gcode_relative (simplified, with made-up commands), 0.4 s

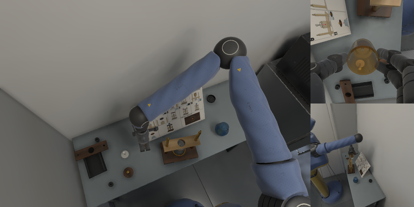R 642 -33 239, 0 1 -100, -92 39 0, 54, tips 0 -39 176, 15 38 178, -15 38 178. Base. Camera 322 87 1342, 39 -25 -89, -56 -83 -1

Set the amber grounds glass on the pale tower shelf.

G91 G1 X23.3 Y-85.9 Z33.8 A0.0 B0.0 C0.0 S39.1
